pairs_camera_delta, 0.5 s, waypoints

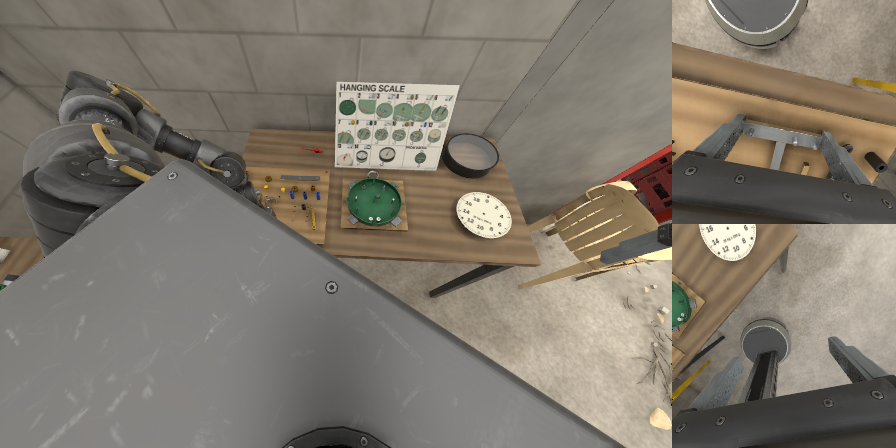R 458 77 315, 0 45 89, 83 50 -26, 110. L -251 23 782, 0 45 89, -100 -5 2, 95. Base. Head 34 63. Camera 724, 0 -45 -89

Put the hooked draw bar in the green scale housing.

R: position x=+0 y=+0 z=+0 | L: position x=+8 y=-35 z=-44 rotation rx=-0.1 ry=+2.5 rz=+4.6 grip=-10 | base forward=-1 left=+0 turn_left=+0.0 | head pan=-0.1 tilt=+0.0
